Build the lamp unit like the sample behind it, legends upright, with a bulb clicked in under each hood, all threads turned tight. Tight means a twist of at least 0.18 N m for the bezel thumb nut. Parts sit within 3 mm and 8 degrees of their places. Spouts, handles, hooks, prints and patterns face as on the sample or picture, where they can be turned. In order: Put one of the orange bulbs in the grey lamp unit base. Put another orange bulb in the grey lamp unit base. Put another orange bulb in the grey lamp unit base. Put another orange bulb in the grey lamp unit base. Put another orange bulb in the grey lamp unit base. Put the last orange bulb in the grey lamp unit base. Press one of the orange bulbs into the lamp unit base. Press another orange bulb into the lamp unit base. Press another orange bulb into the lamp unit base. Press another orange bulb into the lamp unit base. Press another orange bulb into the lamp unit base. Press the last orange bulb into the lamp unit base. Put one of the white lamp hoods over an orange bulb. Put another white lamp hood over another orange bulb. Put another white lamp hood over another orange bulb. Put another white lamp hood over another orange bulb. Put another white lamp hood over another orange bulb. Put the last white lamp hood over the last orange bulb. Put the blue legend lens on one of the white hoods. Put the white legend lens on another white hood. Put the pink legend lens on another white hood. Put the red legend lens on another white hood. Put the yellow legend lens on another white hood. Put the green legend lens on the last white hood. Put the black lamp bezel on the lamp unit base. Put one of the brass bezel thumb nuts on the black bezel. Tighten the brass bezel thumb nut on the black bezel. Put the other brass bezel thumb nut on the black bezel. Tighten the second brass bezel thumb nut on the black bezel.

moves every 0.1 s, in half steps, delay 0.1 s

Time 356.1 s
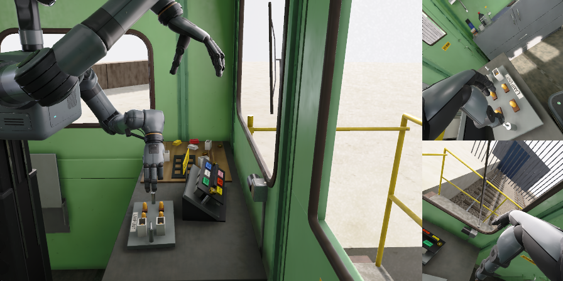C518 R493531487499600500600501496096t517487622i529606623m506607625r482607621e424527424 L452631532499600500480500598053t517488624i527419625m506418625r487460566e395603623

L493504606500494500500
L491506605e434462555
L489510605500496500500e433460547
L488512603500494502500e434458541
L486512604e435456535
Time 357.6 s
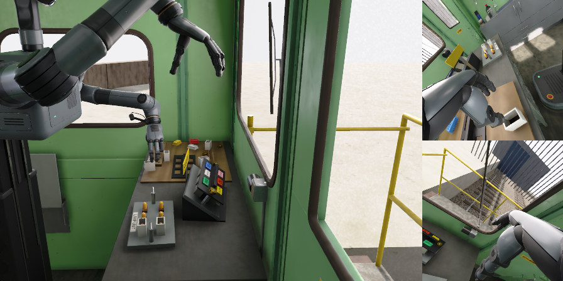C518 R493531487499600500600501496096t517487622i529606623m506607625r482607621e424527424 L439638615501600500468501595053t517488624i527419625m506418625r487460566e348575647

L489504534
L496502515
hold
hold
hold
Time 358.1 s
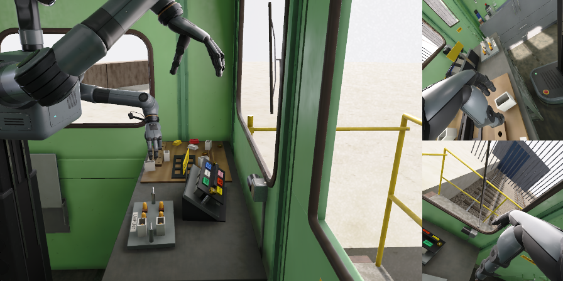C518 R493531487499600500600501496096t517487622i529606623m506607625r482607621e424527424 L437640624501600500467500595053t517488624i527419625m506418625r487460566e346574646

L495504495t500495500i500505500m500506500
L490508487
L490510485i500505500m500506500
L492512487t500496500i500503500
L493516493t500497499m500503499
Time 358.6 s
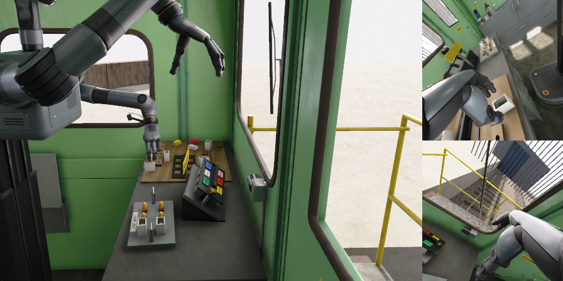C518 R493531487499600500600501496096t517487622i529606623m506607625r482607621e424527424 L436641622500600500468500595044t517484624i526423625m506424625r487460566e344574646

L495520495t500499500m500501500
L498520498t500497500i500502500m500502500
L500520500t500499500i500501500m500499500
L500518500
L500514500m500499500
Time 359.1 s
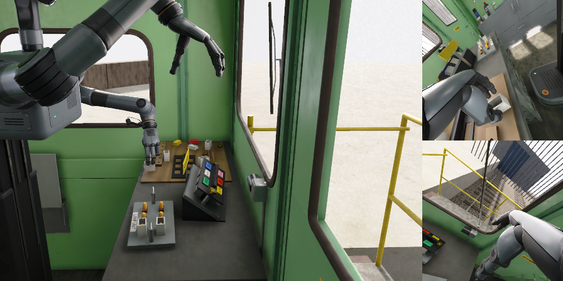C518 R493531487499600500600501496096t517487622i529606623m506607625r482607621e424527424 L434646621500600500468500595038t517481624i526426625m506426625r487460566e344575645

hold
L500502500
hold
hold
Lt500496500i500505500m500505500
hold
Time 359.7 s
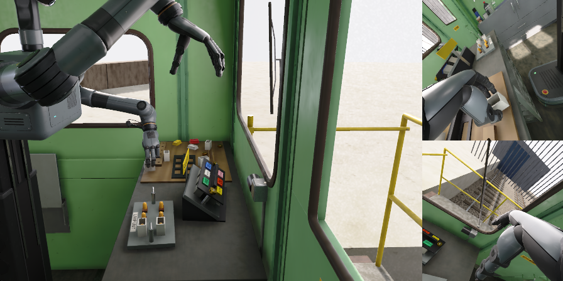C518 R493531487499600500600501496096t517487622i529606623m506607625r482607621e424527424 L435648621500600500467500595038t517480623i526426625m506425625r487460566e345576644

Lt500496500i500505500m500505500
Lt500496500i500505500m500505500
Li500505500m500505500
Lt500496500i500505500m500505500
Lt500496500i500505500m500506500
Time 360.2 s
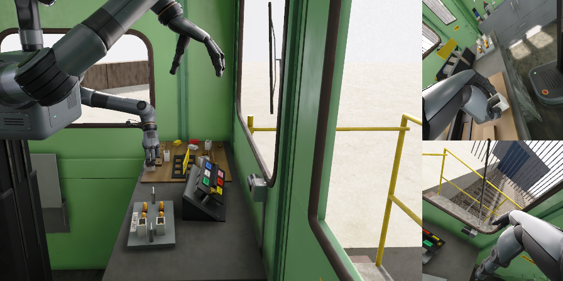C518 R493531487499600500600501496096t517487622i529606623m506607625r482607621e424527424 L435648621500600500467500595024t517475624i525434625m506434625r487460566e345576644

Lt500499500i500501500m500501500
Lt500494499i500503499m500503499r500500499
Lt501487497i500505498m500505497r500500497
Lt501483496i499507498m500507497
Lr500500497
L503492495t501484496i499509498m500508497r500500497
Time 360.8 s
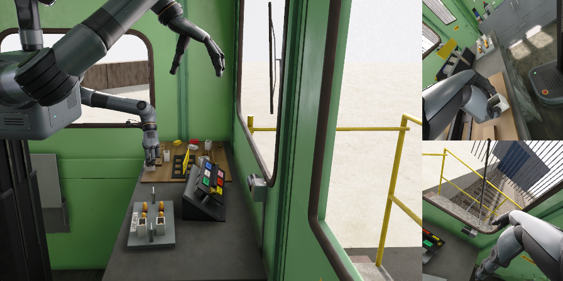C518 R493531487499600500600501496096t517487622i529606623m506607625r482607621e424527424 L435648621500600500467500595021t517473624i525436625m506436625r487460564e345576644

L509476491
L519462477500496500500r500500497
L532454458500494500500
L543450440500488500500r500500497
L549450429500478500500
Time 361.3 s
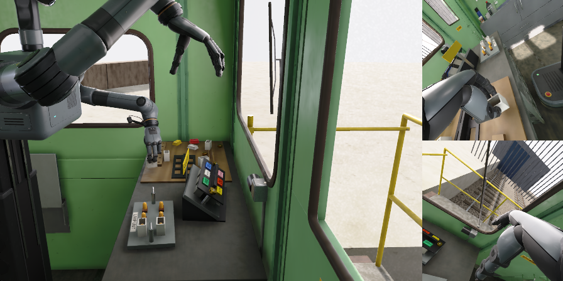C518 R493531487499600500600501496096t517487622i529606623m506607625r482607621e424527424 L440640614500600500464500593021t517473624i525436625m506436625r487460560e348576646

L550450423500470500500
L548450419500466500500r500499499
L545450416500464500500
L543450414500464498500
L533458426500470498500t502484495r500499499
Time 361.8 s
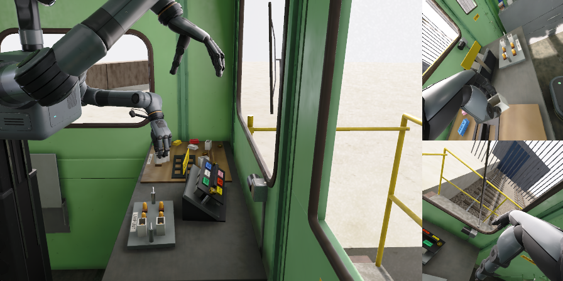C518 R493531487499600500600501496096t517487622i529606623m506607625r482607621e424527424 L452626593500600501439499579021t517473624i525436625m506436625r487459558e359581646

L520472450500480500500
L513482466498486500500e522530484
L512484472498488498500e512568447
L512484472500488498500e505610394
L511484470500490500500e510610371
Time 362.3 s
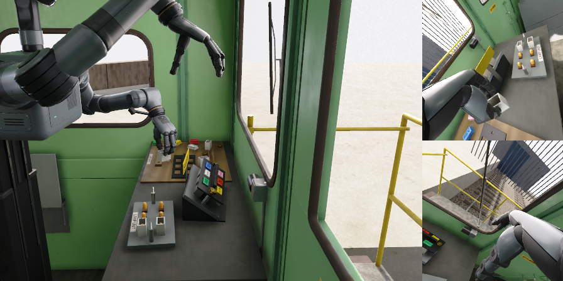C518 R493531487499600500600501496096t517487622i529606623m506607625r482607621e424527425 L458619581501600500427500568021t517473623i525436625m506436625r487458557e364597634

L514478451500484500500e526592362
L521466428500474500500e551564387
L524458409500468502500e568538422
L521462403502466502500e576520443
L519468402502466500500
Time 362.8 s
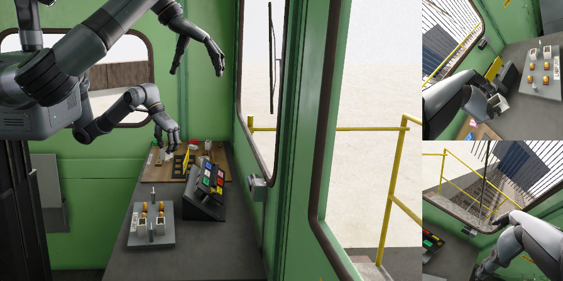C518 R493531487499600500600501496096t517487622i529606623m506607625r482607621e424527425 L462612566500600500415500553021t517473623i525436625m506436625r487458557e374612611

L514472398500466498500
L509480395500466498500
L505488394500466500500e573492452
L502504396500466500500e581482477
L499526403500466500500e577478488
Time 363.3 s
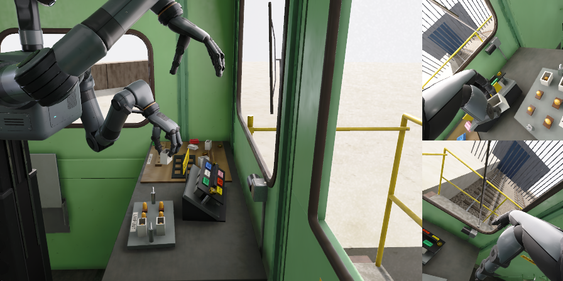C518 R493531487499600500600501496096t517487622i529606623m506607625r482607621e424527424 L465606538500600500403500524021t517473623i525436625m506436625r487458557e393613595

L496548414498466500500e560480484
L494568426498466500500e528490471
L492580438498470500500e498502464
L492582451498476500500e485508468
L493574467500484500500
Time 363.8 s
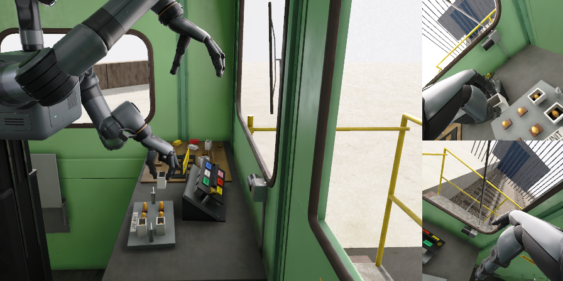C518 R493531487499600500600501496096t517487622i529606623m506607625r482607621e424527424 L464622515500600500400500491021t517473623i525436625m506436625r487458557e404610587

L495560485
L499540494
L500524500
L500514500
L500510500
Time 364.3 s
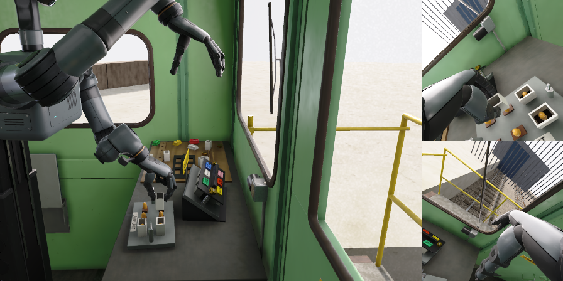C518 R493531487499600500600501496096t517487622i529606623m506607625r482607621e424527424 L463634511500600501401500486021t517473623i525436625m506436625r487458557e401611586

L500506500
hold
Lt503484496i499509497r500499500
hold
hold
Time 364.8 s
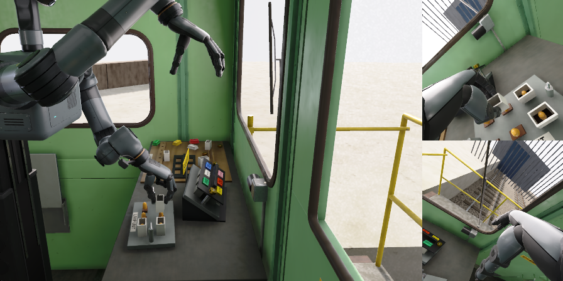C518 R493531487499600500600501496096t517487622i529606623m506607625r482607621e424527424 L463636511500600501401500487021t517473623i525436625m506436625r486457557e401611587

L500502500498500498500
L500504500495498497500
L500504502495498495500
L500504502
L500512502
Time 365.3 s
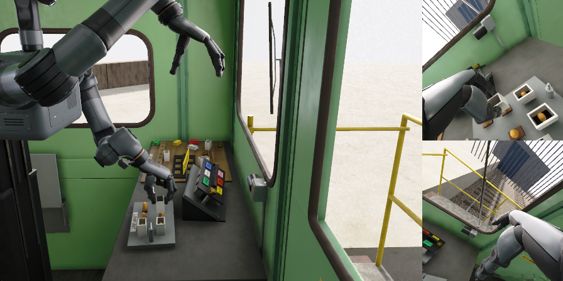C518 R493531487499600500600501496096t517487622i529606623m506607625r482607621e424527424 L463636511502600498401502486021t518474623i525436625m506436624r486457557e400612588

L500520500
L500522500
L500522500
L500520500
L500514500
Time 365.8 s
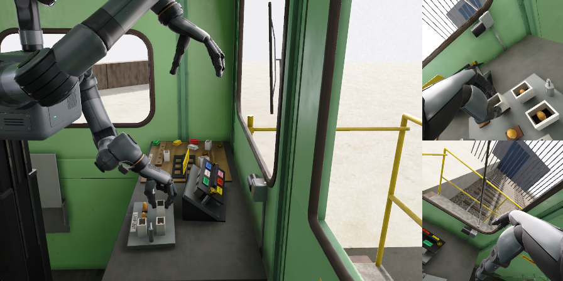C518 R493531487499600500600501496096t517487622i529606623m506607625r482607621e424527424 L463642511502600498401502486021t518474623i525436625m506436624r486457557e399612589

L500506500
L500502500
hold
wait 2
L500502500
L500504500
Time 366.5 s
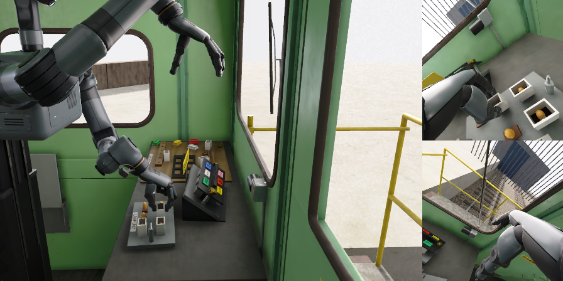C518 R493531487499600500600501496096t517487622i529606623m506607625r482607621e424527424 L463643511502600498401502486021t518474623i525436625m506436624r486457557e399612589

L498508500
L498508500
L500508500t501484496m500507498
L500512502
L500512502
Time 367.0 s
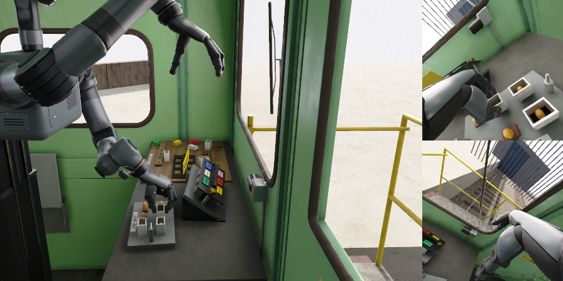C518 R493531487499600500600501496096t517487622i529606623m506607625r482607621e424527424 L463646511502600498401502486021t517474623i525436625m506436625r486457557e398612589

L500508500e503498506
Le505498505
hold
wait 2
L500500500
hold
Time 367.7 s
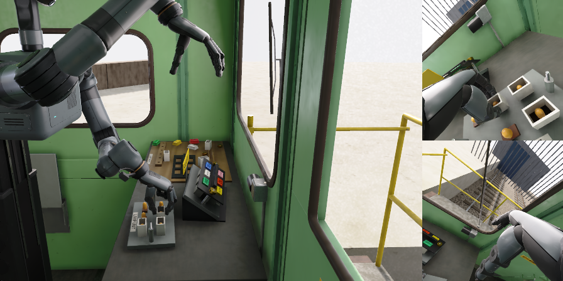C518 R493531487499600500600501496096t517487622i529606623m506607625r482607621e424527424 L463646511502600498401502486021t517474623i525436625m506436625r486457557e399612590

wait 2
Lt501490498i500505499m500504499
Lt500498500i500501500m500501500
Lt500501500i500499500m500499500
Lt500501500i500499500m500498500
Lt500502500i500498500m500498500
Lt500502500i500497500m500497500
Lt500506500i501492500m500492500r500501503
Lt500505500r500501505
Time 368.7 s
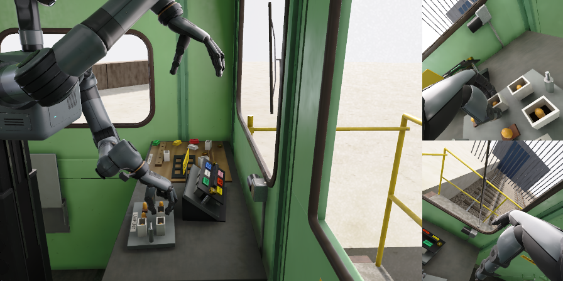C518 R493531487499600500600501496096t517487622i529606623m506607625r482607621e424527424 L463646511502600498401502486027t517477624i525433625m506433625r486457557e399612590

Lt500502500m500495500r500501505
Li500499500r500501505
L500492500r500501505
L500476500m500500499r500501504
L500454500r500501503
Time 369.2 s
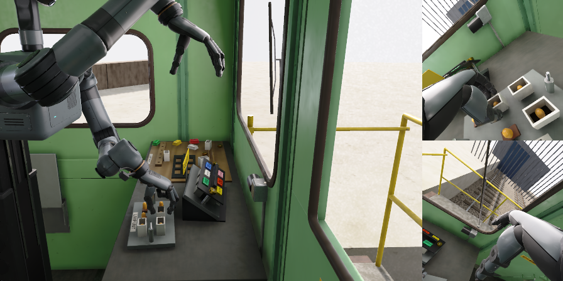C518 R493531487499600500600501496096t517487622i529606623m506607625r482607621e424527424 L463644511502600498401502486036t517480624i526427625m506426625r487459565e399612589

L499428504500504500500
L502408510500508500500
L505398519500516500500e528490510
L507396529500522500500e531486517
L511398541500524500500e530486522
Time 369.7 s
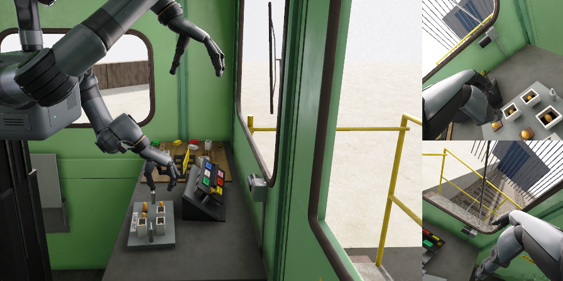C518 R493531487499600500600501496096t517487622i529606623m506607625r482607621e424527424 L464620515503600497400502497036t517480624i526427625m506426624r487460567e404610591

L513406555500524502500e525486526
L515424570502524502500e515488542
L520444586502524500500
L524470599500526500500
L527490607500526502500
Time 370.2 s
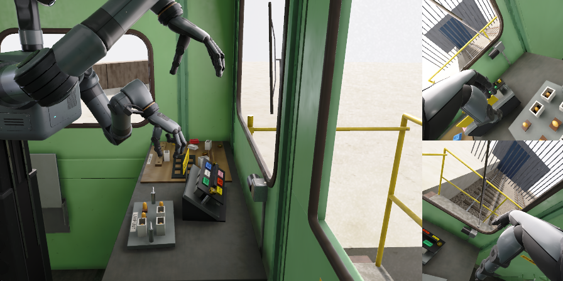C518 R493531487499600500600501496096t517487622i529606623m506607625r482607621e424527424 L469602535501600497402502520036t517480624i526427625m506426624r487460567e405607604

L528498611500524500500
L526500609502524500500
L525500607502524500500
L525500607500524500500
L526504609500524500500
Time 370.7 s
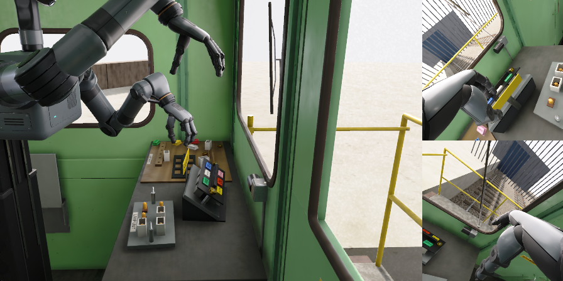C518 R493531487499600500600501496096t517487622i529606623m506607625r482607621e424527424 L476602564501600498409502542036t517480624i526427625m506426624r487460567e395604621

L526512609500524500500
L525528605502524500500
L524540599502526500500
L523550595500526500500
L523554594500524500500
